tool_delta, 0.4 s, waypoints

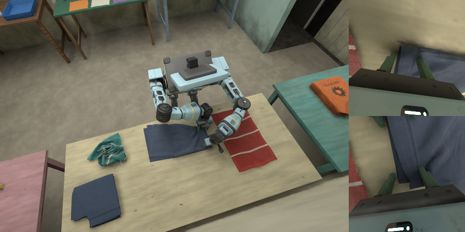R 177 1181 563, -4 96 -28, -95 -12 -29, 65. L 209 1180 441, -15 98 13, -96 -11 -27, 56. Base. Camera 2000, -3 86 50, 100 4 0

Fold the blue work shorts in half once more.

R499500503 L500499507
